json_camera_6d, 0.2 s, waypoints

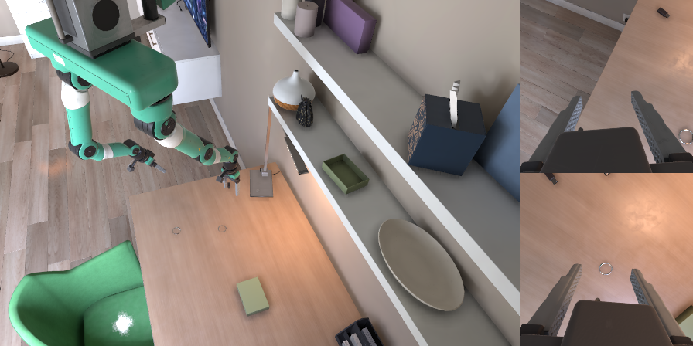R -137 79 1839, -2 67 75, 79 47 -39, 65. L -508 -29 1918, 27 34 90, 77 48 -41, 65. Base. Camera 1624, 4 -69 -73
{"right": {"position": [-0.137, 0.079, 1.839], "rotation": [0.613, -0.581, 0.536, 0.790, 0.469, -0.395], "gripper": 0.065}, "left": {"position": [-0.508, -0.029, 1.918], "rotation": [0.576, -0.806, 0.135, 0.772, 0.483, -0.414], "gripper": 0.065}, "base": [0.000, 0.000, 0.000]}

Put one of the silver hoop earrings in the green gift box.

{"right": {"position": [-0.131, 0.076, 1.847], "rotation": [0.610, -0.658, 0.441, 0.790, 0.471, -0.392], "gripper": 0.065}, "left": {"position": [-0.490, -0.010, 1.901], "rotation": [0.666, -0.740, 0.097, 0.681, 0.550, -0.484], "gripper": 0.065}, "base": [0.000, 0.000, 0.000]}
